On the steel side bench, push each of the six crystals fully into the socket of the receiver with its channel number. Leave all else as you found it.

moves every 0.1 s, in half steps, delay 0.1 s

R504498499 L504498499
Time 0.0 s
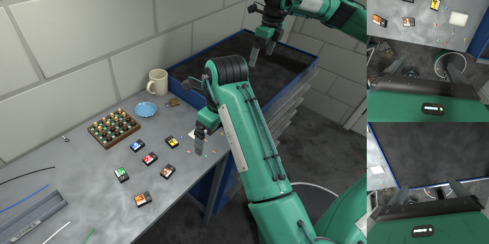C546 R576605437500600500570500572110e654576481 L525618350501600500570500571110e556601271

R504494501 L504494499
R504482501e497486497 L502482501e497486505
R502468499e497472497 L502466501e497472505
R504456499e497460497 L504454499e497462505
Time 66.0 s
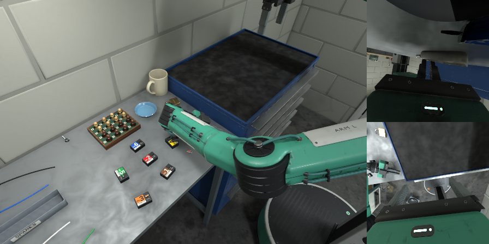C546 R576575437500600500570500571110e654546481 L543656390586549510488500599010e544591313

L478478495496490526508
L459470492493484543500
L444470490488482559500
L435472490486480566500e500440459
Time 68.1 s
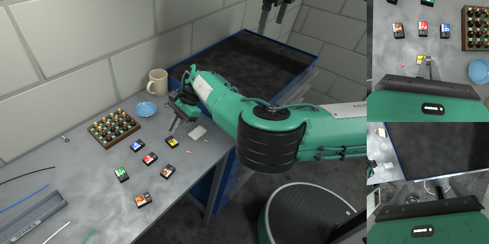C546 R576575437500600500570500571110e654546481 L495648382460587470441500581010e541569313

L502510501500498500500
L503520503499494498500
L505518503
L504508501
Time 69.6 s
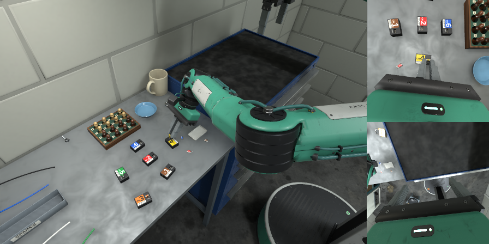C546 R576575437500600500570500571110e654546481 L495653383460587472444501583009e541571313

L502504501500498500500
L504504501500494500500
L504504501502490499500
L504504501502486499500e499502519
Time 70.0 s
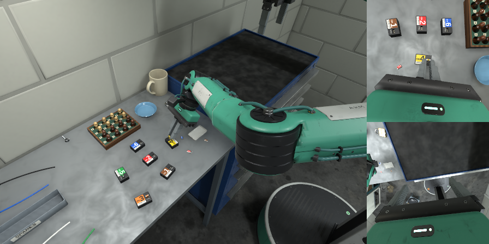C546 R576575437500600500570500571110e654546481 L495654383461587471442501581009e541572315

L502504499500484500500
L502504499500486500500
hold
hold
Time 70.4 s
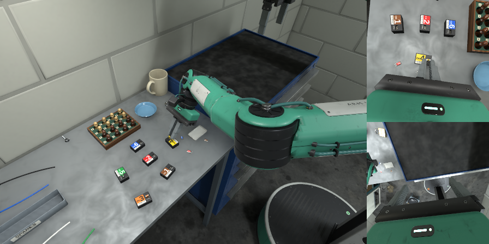C546 R576575437500600500570500571110e654545481 L495654383463587467435501576009e540572317

L504504499
hold
hold
L504504499509504487500
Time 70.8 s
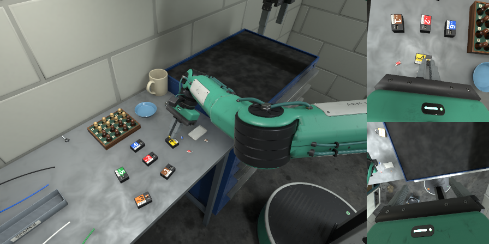C546 R576575437500600500570500571110e654545481 L495654383463587467434501575009e540572317

L506502500518508475500
L506502498524510471500
L506502498524512471500
L506504498523510469500
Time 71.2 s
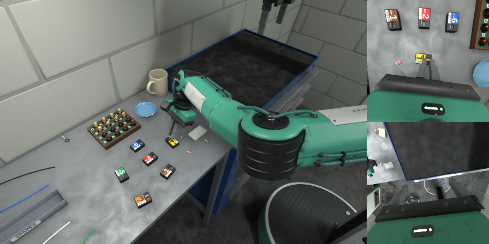C546 R576575437500600500570500571110e654545481 L496654383479596483440501580009e541572310

L504506501523506467500
L504510501519502470500
L504512501517500477500e500508500
L504508501511500487500
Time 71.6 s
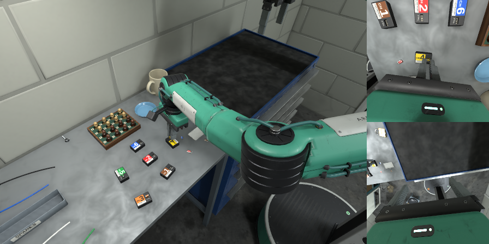C546 R576575437500600500570500571110e654545481 L496654383497600496442501581009e542574307

hold
hold
hold
L504504499499500498510
L504500499499500498507
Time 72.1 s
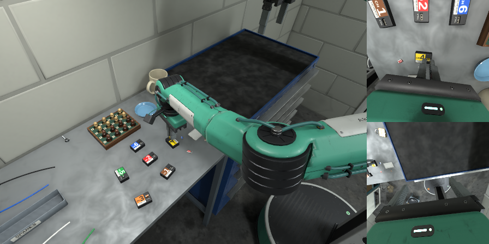C546 R576575437500600500570500571110e654546481 L496654383501600500442501581010e542574306

L504486499
L506472500500502500500
L516468500501510502500
L531472498501522502500
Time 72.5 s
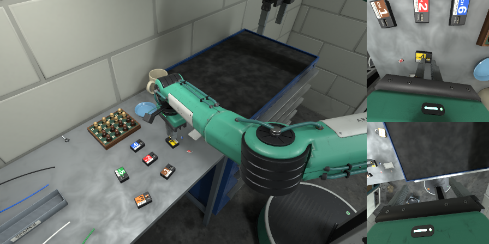C546 R575575437500600500570500571110e655546481 L496652383502600499443501582016e542572305

L547480498500540500500
L562488500500554500500
L570494500500560500500
L570500500500562500500e505496480
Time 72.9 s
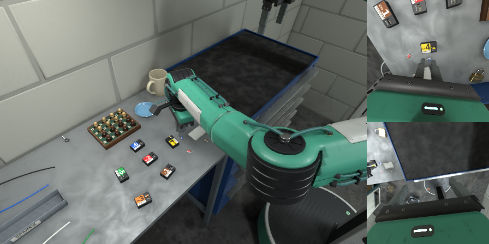C546 R576575437500600500570500571110e655546481 L505648383501600500467501594016e543572300

L568504499501562502500e504496484
L568508499501560502500e503500489
L559512497500552500500
L547514498499540498500
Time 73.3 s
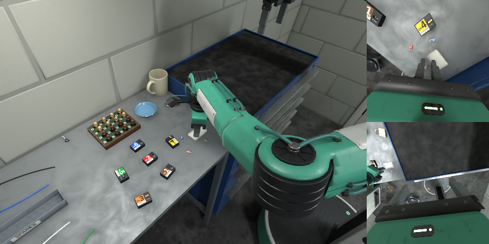C546 R576575437500600500570500571110e654546481 L521650383499600500518500598016e545571295

L529512501500526500500
L515508500500512500500
L508504500500504500500
hold
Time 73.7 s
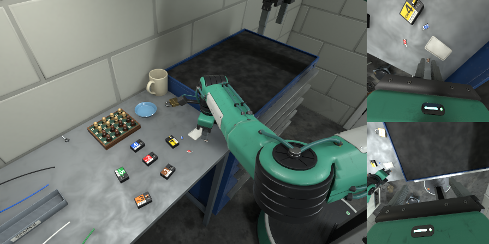C546 R575575437500600500570500571110e654546481 L526652383500600500534500594016e545572294

hold
hold
hold
L504508501498504499500
L505520503498508499500
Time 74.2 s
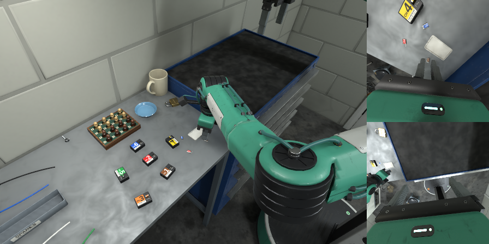C546 R576575437500600500570500571110e654546481 L527652383500600500534500594016e545572294

L507522502
L506518498
L506512498
L504508499
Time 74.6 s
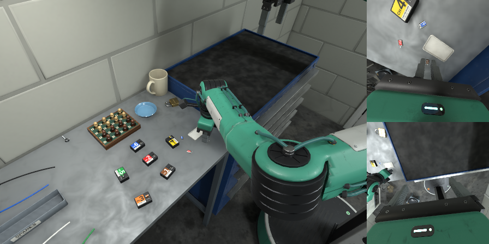C546 R575575437500600500570500571110e654546481 L527658383501600499538500593016e545574296

L502506499
L502506499
hold
hold
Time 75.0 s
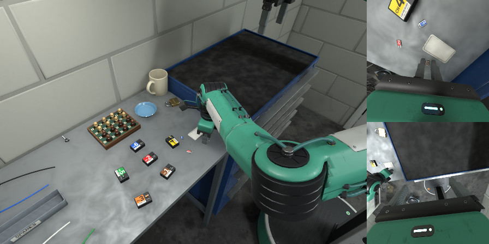C546 R576575437500600500570500571110e654546481 L528659383500600500538500593016e545574296

hold
L502502499500500500497
L502500499
hold
L502500499500500500497
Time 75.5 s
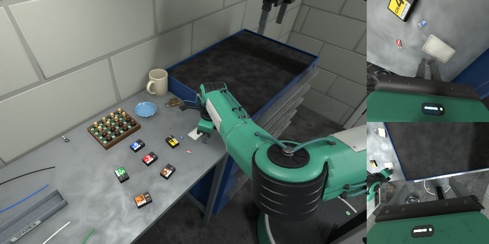C546 R576575437500600500570500571110e654546481 L528659383501600500538500593013e545574296

hold
L501500498499500502497
hold
L501500498500500500500
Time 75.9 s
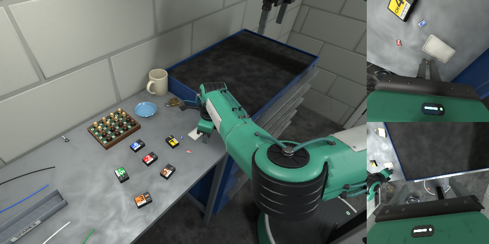C546 R576575437500600500570500571110e654546481 L528659383500600500538500593010e545574296

hold
hold
L512486499498490501500
L525474502501478502500
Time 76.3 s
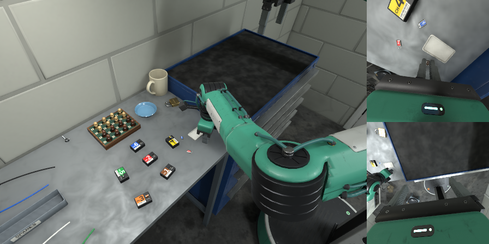C546 R576575437500600500570500571110e654546481 L527659383501600500538500593010e545574296

L541474508501462502500
L554486509501450502500e498494507
L554500509501450502500
L543508507500458500500
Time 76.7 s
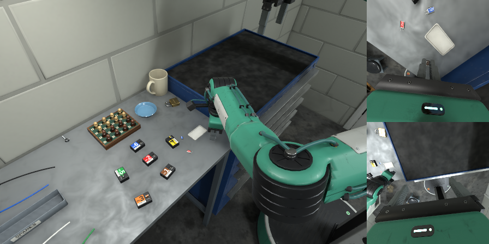C546 R576575437500600500570500572110e654546481 L535655384500600500512500599010e545573295

L526512506500474500500
L513512503500488500500
L506510500
L504506499
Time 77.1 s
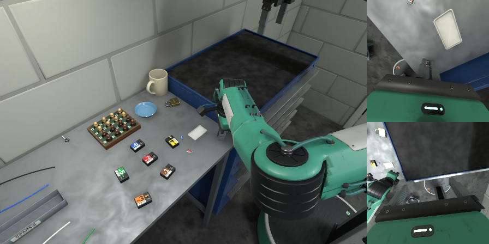C546 R575575437500600500570500571110e654546481 L541658386500600499490501600010e544575297

hold
hold
hold
L502496501500500500506
L502494501501500498500
